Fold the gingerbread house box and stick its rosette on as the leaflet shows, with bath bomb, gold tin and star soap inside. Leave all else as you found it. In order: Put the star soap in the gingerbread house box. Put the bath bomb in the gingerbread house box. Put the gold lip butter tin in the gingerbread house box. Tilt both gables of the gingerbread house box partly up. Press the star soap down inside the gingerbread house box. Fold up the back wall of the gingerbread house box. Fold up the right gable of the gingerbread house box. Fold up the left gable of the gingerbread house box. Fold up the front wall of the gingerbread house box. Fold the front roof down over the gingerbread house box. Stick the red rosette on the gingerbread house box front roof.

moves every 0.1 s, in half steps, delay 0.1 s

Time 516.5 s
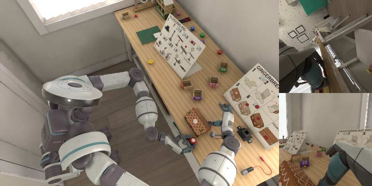C558 R598766367480573565559456567114t521491653i530625655m506625654e521711236 L557784334593509534465501594019t521469653i522414654m509445590e470770449

L500500500i501510498m500500496
L500494500m500500496
L500488500
L500482500t501492499i501509499m500500496
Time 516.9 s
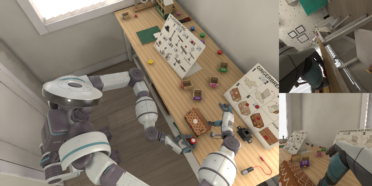C558 R598766367480573565560456567114t521491653i530625655m506625654e521711236 L557784334593509534465500594018t521469653i522414654m509445585e470770449

L500482500t501495499i501505499m500500496
L500488500t501496500i501504500
Lm500499499
Li500504499
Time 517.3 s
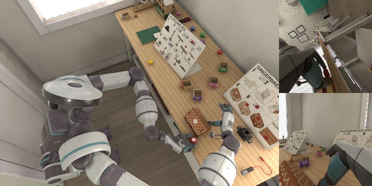C558 R598766367480573565559456567114t521491653i530625655m506625654e521711236 L557781334593509534465500594019t521469653i523414655m509445581e470768449

L500500500m500500501
L498500504
L490496521498500504500
L481490541495500508500e481482544
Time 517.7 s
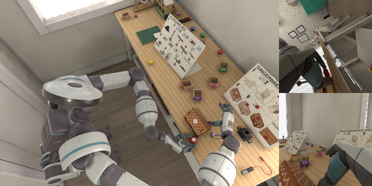C558 R598766367480573565560456567114t521491653i530625655m506625654e521711236 L557781334593509534465500594020t521469653i522414654m509445581e470768449

L472482564489502517500e470468567
L467480577485502524500t500495499i501505499e459462584
L466480580481502529500e453462586
L470482572479502530500t500494498i501506499m500499499e453460578
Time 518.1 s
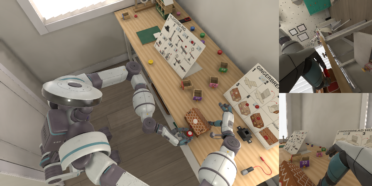C558 R598766367480573565559456567114t521491653i530625655m506625654e521711236 L552778346592521532466503594020t521469653i522414654m509445581e464763462

L477484563478502529500t501492498i501507499e454460573
L481486558476502530500t501491498i501508498m500499498
L481486555476502530500t501491498i501510498
L483486551475502528500t500490498i501511498
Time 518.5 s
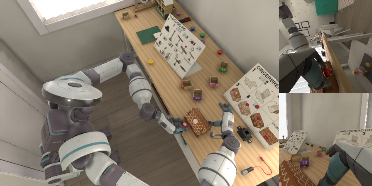C558 R598766367480573565560456567114t521491653i530625655m506625654e521711236 L546776358587542527467510594020t521469653i523414654m509444580e454755477

L487490549474500526500t501489498m500500499
L487490546474500526500e456464546
L491492544474500526500t501491498i501509498
L492492543474500526500t501490498i501510498
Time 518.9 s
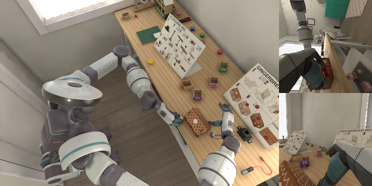C558 R598766368480573565560456567114t521491653i530625655m506625654e521711236 L541775369575564515464521591019t521469653i522414654m509444579e444748488

L493494540474498526500t501491498i501509498
L496492538473498525500t501490498i501510498
L497496535473498525500t501491498i501509498
L498496537473496525500t501492499i501507499
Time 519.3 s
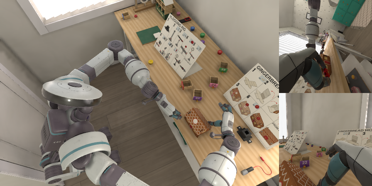C558 R598766367480573565559456567114t521491653i530625655m506625654e521711236 L539773376562578502458531585019t521469653i522414654m509444579e436742495

L500498536474494526500t501496499i501504499
L500498533474494526500m500500501
L504500531473494525500m500501502e478474517
L504498528475494524500e479478516
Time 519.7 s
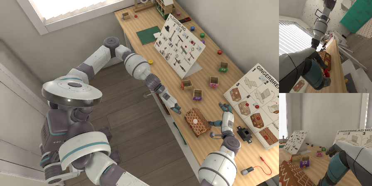C558 R598766368480573565559456567114t521491653i530625655m506625654e521711236 L538773382549587489450538578020t521469653i523414654m509444579e430738499

L504500528476492525500m500501502
L506500527474492526500
L508500526474492526500
L509502525476490525500
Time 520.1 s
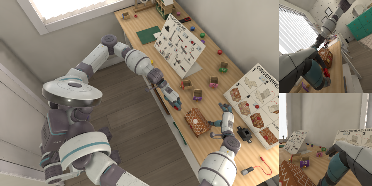C558 R598766367480573565560456567114t521491653i530625655m506625654e521711236 L538773388532591472438542566020t521469653i523414654m509445581e426735502

L508504523479490526500
L510504522479490526500
L511504521477490527500e497510499
L510506520478490529500
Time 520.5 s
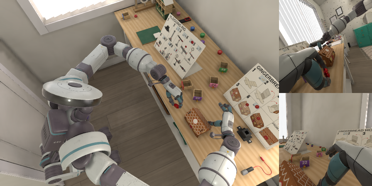C558 R598766367480573565560456567114t521491653i530625655m506625654e521711236 L539773393517590459426539554020t521469653i523414654m509445581e424737502

L512506518480490528500
L514508517480490528500
L515508516481490529500
L517506515483490528500
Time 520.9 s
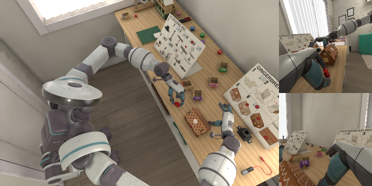C558 R598766367480573565559456567114t521491653i530625655m506625654e521711236 L541774396504585447416532544020t521469653i523414654m509445581e425740501

L518506512484490530500e516504492
L518508512482492531500e518502491
L518508512482492531500
L518508512485492529500
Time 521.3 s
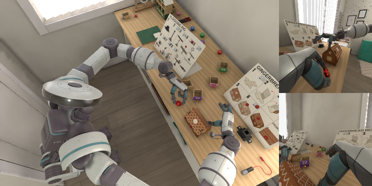C558 R598766367480573565560456567114t521491653i530625655m506625654e521711236 L544775398489575435407516534020t521469653i523414654m509445581e428742499

L514508507488494525500
L512504504491496520500
L507504503495498510500
L504500502
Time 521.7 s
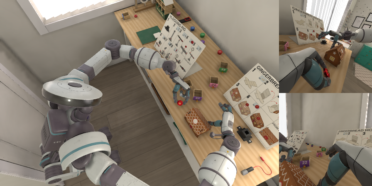C558 R598766368480573565560456567114t521491653i530625655m506625654e521711236 L547777400479565427404501529020t521469653i523414654m509445581e431743497

L500500500500500500500
hold
L500502500
L500510500t500497500i500503500m500500501
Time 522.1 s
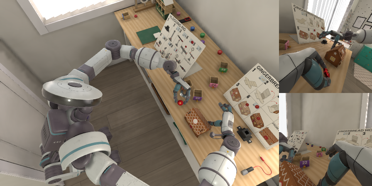C558 R598766368480573565559456567114t521491653i530625655m506625654e521711236 L547776400478564426404500529020t521469653i523414654m509445581e432744497

L500516500m500500502
L500518500
L501518502m500500502
L501514504m500500502
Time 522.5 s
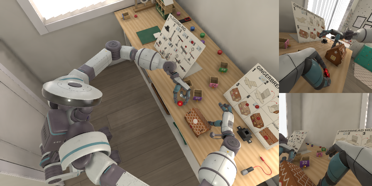C558 R598766368480573565560456567114t521491653i530625655m506625654e521711236 L547779400478564426404500529020t521470653i523414655m509445583e432745497

L502510506
L503508508
L503508508
L502508506t500496499
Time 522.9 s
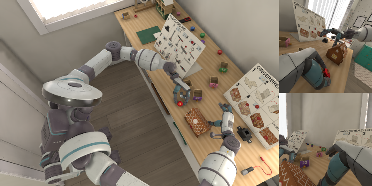C558 R598766367480573565559456567114t521491653i530625655m506625654e521711236 L547781401478564426404500529020t521470653i523414655m509445585e431747496

L502506506i500502500
Lt500498500e501494502
Li500502500
L500502500t499498500i500503500
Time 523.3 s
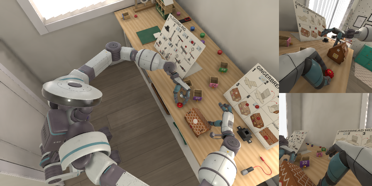C558 R598766367480573565559456567114t521491653i530625655m506625654e521711236 L548782403478564426404500529014t523466652i523417654m509445585e431747496

Lt499497499i501504499m500500499
Lt499496499i501504499m500500498
Lt499495499m500500497
L502502499500500500500
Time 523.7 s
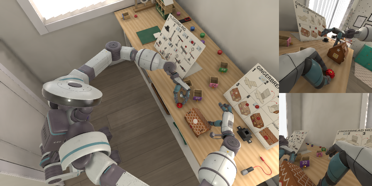C558 R598766367480573565559456567114t521491653i530625655m506625654e521711236 L548783403478564426404500529011t523464652i523420654m509445584e431746497

Lt498503501i499493502m500500499
L500500500t498517504i498479504m500500503
Lt498536503i498466503m500499505
Lt498541501i499466500m500501509
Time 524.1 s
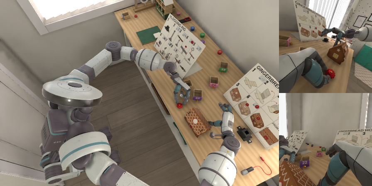C558 R598766367480573565559456567114t521491653i530625655m506625654e521711236 L548783403478564426404500529010t523462652i523418655m509445582e432746496

Lt498537497i499474497m500500507
Lt498523496i500481496m500500506
Lt499514496
Lt500505498
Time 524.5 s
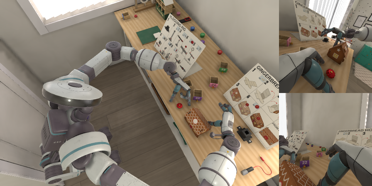C558 R598766367480573565560456567114t521491653i530625655m506625654e521711236 L548783403478564427404500529074t522507654i522380656m509446591e431747497

L500498500t500498501i500502501
L500488500t500493502i500507501
L500476500503500501500t500490502i500510501
L499468496515494497500t500489501i500510500
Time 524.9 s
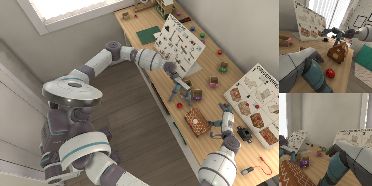C558 R598766368480573565560456567114t521491653i530625655m506625654e521711236 L548782403478564426404500529081t522512652i522376654m509445593e431746497

L499466491528490496500t500489500i500510500
L500464486534486494500t499490500i499510500
L500470486537486495500t499490500i499510499
L501478483536486493500t500490500i500511493e518398495
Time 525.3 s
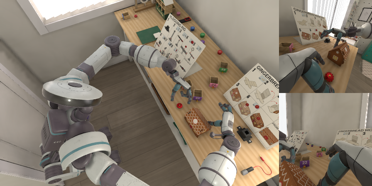C558 R598766368480573565559456567114t521491653i530625655m506625654e521711236 L548776401484576437403498522060t522498653i522390655m509445593e433732498

L500484481536488493500t501491496i502510487
L496490479536488493500t501491490i501505490
L494494480539488494500t502491485i501503492
L492502484538488492500t502492492i500500501
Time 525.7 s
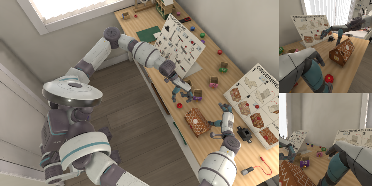C558 R598766367479573565560456567114t521491653i530625655m506625654e521711235 L548773398493590457401498512041t522485650i523403643m509445593e437714497

L492508484538488492500t500496503i502508494m500500498
L491514487536488493500t499500500i501502496m499500500
L492512488535488491500t500499496i500499501
L495512492531492492500t500495494i499500503m500500499e532470469
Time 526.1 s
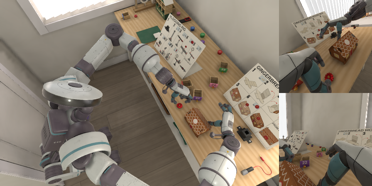C558 R598766368480573565559456567114t521491653i530625655m506625654e521711235 L547774397500598479400501504032t523478645i524408640m509445592e443704491

L496506493524494494500t500502498i500499499m501500500
L498504497515496497500t500501498i500499500
Lt500498499i500502499m500500499
Lt500500497i500500498m500500501
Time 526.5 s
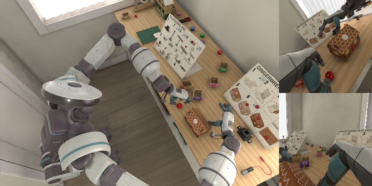C558 R598766367480573565559456567114t521491653i530625655m506625654e521710236 L546776396506600500400506498032t523478639i524406639m509445592e448699486

Lt500498500i500502499m499500500
L500502500t501495499i501505498m500500497
L500512500t501501499i500499499m500500501
L498522501m500500501
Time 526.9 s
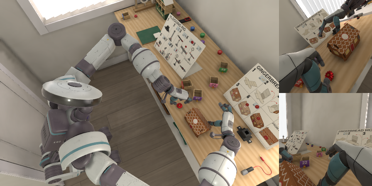C558 R598766368480573565559456567114t521491653i530625655m506625654e521711236 L546777396505600500400505498030t523476637i524407639m508445592e449699486

L498528501
L497528502498502501500t500502499
L499524503
L499518503
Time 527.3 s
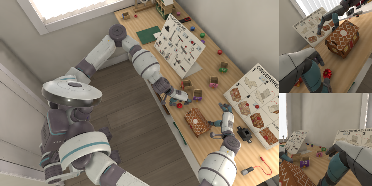C558 R598766367480573565560456567114t521491653i530625655m506625654e521711236 L546782396505600500400505499031t524477636i524406638m508445593e449703487

L500516500e503502498
L499514498
L500510500
L500508500
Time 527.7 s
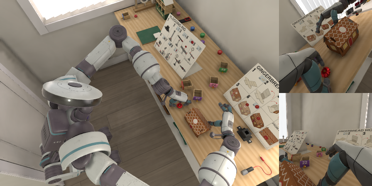C558 R598766367480573565560456567114t521491653i530625655m506625654e521711236 L546785397505600499400505499031t524478635i524406638m508445593e449704487

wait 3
L500504500
L500506500
L500506500t500500501
L500506500
hold
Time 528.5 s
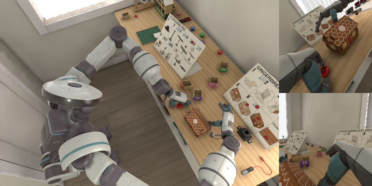C558 R598766367480573565559456567114t521491653i530625655m506625654e521711236 L546786397505600499400505499031t524477635i524406638m508445593e449705487

hold
L501500502t501497499i501503498
L501494502t501495498i501505497
Li501504498
Li500503499
Li501505500
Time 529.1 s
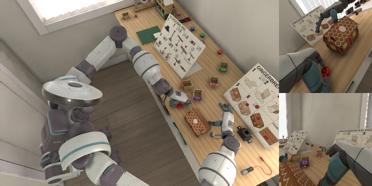C558 R598766368480573565559456567114t521491653i530625655m506625654e521711236 L546786397505600499400505499025t524473633i525411635m508445593e449705487

Lt500496500
Li501505500
Lt500498500i499500500
Lt500499499i500503499m500500499
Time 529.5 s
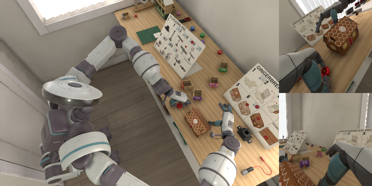C558 R598766367480573565559456567114t521491653i530625655m506625654e521711236 L546786397505600499400505499021t524471633i526415635m508445593e449705487

Lt500495498i501506498m500501496
Lt501492497i502509496
Lt500495499i501506498m500500496
Lt500495499m500500496
Lt500494499m500500496
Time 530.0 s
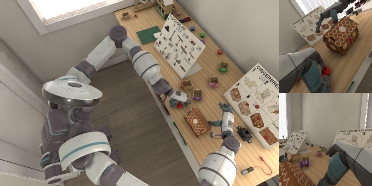C558 R598766367480573565559456567114t521491653i530625655m506625654e521711236 L546786397505600499400505499018t524470633i526416634m508446589e449705487

Lm500500496
hold
L500500500i501506498m500499497
L500496500
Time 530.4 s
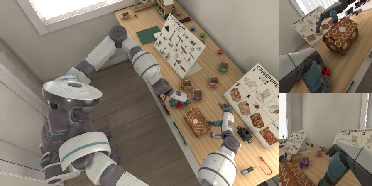C558 R598766367480573565559456567114t521491653i530625655m506625654e521711236 L546785397505600499400505499018t524469633i526416635m508446584e449705487

L500490500
L500486500t501493497i501508498
L500486500m500500499
Lt501496498i501505499m500499498
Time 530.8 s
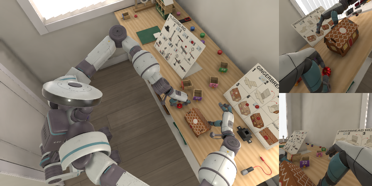C558 R598766368480573565559456567114t521491653i530625655m506625654e521711236 L546784397505600499400505499018t524469633i526417635m508445582e449704487

hold
Lm500500498
Lt500497499
hold
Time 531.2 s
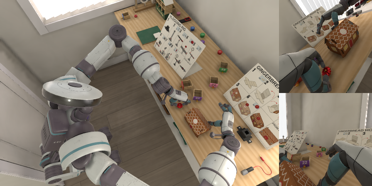C558 R598766367480573565560456567114t521491653i530625655m506625654e521711236 L546783397505600499400505499018t525468633i526416636m508444580e449704487

hold
L500494500
L500488500
L500484500
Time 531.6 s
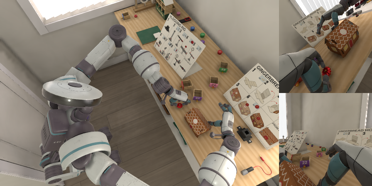C558 R598766367480573565560456567114t521491653i530625655m506625654e521711236 L546782397505600499400505499018t525468633i526416636m508445579e449704487

L500484500e501484494
L500486500
L502486499
L500494500501500502500
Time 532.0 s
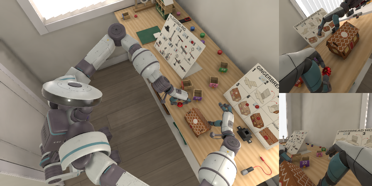C558 R598766367480573565559456567114t521491653i530625655m506625654e521711236 L546779397505600499400505499018t525468633i526416636m508445579e448701487

hold
L500500500
hold
L499496498501500497500
L496486493505498492500
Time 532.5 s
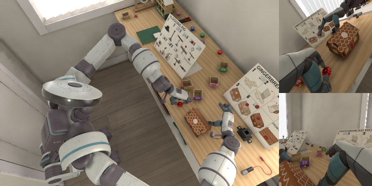C558 R598766367480573565559456567114t521491653i530625655m506625654e521711236 L546778397504600500400504499018t525468633i526416636m508445579e448700486

L493472486507496486500
L489452464512494478500e516472480
L486438445515494471500t500496499e527464468
L490436426515496469500t500495498i501507497e541464454
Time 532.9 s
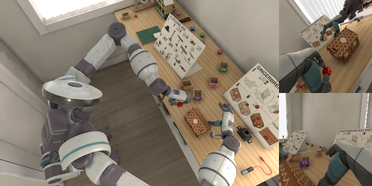C558 R598766368480573565559456567114t521491653i530625655m506625654e521711236 L545771392517598507402517496018t525468633i526416636m508445579e449698485

L497442416515496469500t500494498i501508497e558472438
L509456408515496469500t500493497i501509497e572480420
L520466406514496467500t500492497i501510496e575484410
L527482410514498467500t500491497e576496405
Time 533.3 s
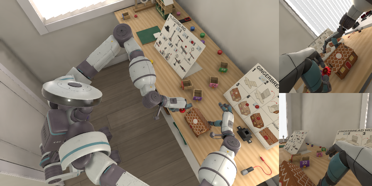C558 R598766368480573565559456567114t521491653i530625655m506625654e521711236 L546759375538591517408540497017t525468634i526417636m508445579e461692473

Re500500500 L535492418513498465500e569506405
Re500500500 L537504433513500465500e560514413
L535514448514500467500e548518428
L525516469510500472500e534520447
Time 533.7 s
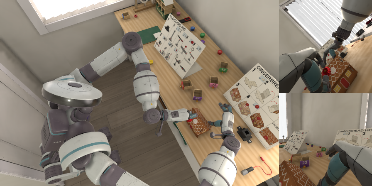C558 R598766367480573565560456567114t521491653i530625655m506625654e521711236 L554757360559577526421561501017t524468634i525417636m508445579e475692454

L515512486507502478500
L506508498504502488500
hold
L500500500502500499500
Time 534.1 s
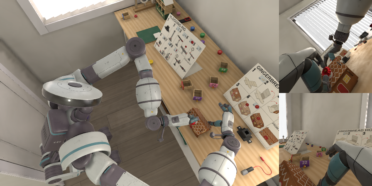C558 R598766368480573565560456567114t521491653i530625655m506625654e521711236 L558759357568567529429570504017t524468634i525417636m508445579e480695446

hold
L502502499
L508508505
L514514507
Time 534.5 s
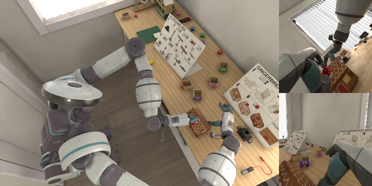C558 R598766367480573565560456567114t521491653i530625655m506625654e521711236 L558759357568567529429570505017t524468634i525417636m508445579e480695446

L515516509
L513514506
L509510503e502504496
L507508503e501496497
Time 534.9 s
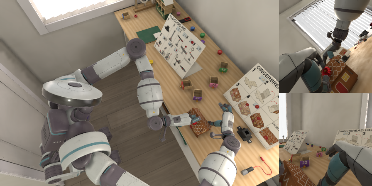C558 R598766368480573565560456567114t521491653i530625655m506625654e521711236 L561762359568567530429570505017t524468634i525417636m508445579e480698446

L507506503e501498497
L507506503e500502500
L504508502e501508502
Rt501499500 L507508503
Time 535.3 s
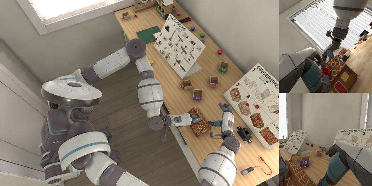C558 R598766367480573565559456567113t521492653i530625655m506625654e521710236 L562763359568567529429570505017t524468634i525417635m508445579e480697446

L507508503
L507508503
Rt502498500
Rt502497500
hold
Rt503497499
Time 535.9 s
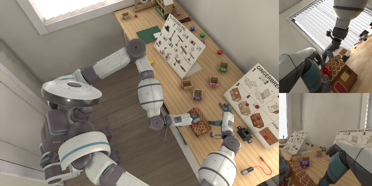C558 R598766368480573565559456568112t520492653i530625655m506625654e521711236 L562763359569567529429571505017t524468633i525416635m508445579e480698446

Rt503496499
Rt504496499
hold
Rt504496499
Rt504495499
L507510503
L508512505
hold
Rt504494498
hold
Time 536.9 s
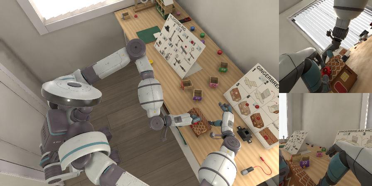C558 R598766368480573565559456568112t521492653i530625655m506625654e521711236 L562763359569567529429571505017t524468633i525416635m508445579e480698446

hold
Rt504494498
Rt504495499
Rt504497500
Rt504498500
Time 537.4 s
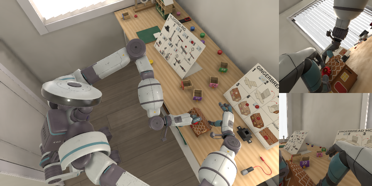C558 R598766368480573565559456568112t521493653i530625655m506625654e521711236 L562763359569567529430571505017t524468633i525416635m508445579e480698446

Rt505500500
Rt505501501
Rt505501501
hold
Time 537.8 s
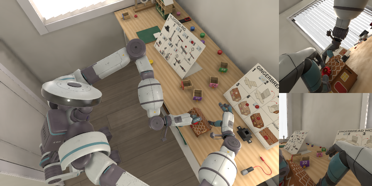C558 R598766367479573565559456568110t523495654i530625655m506625654e521711236 L562763359569566529430571505017t524468633i525416635m508445579e480698446

hold
Rt502500500 L505510504
L504508502
Rt501499499 L501506502
Rt500499499 L500504500
L498502501
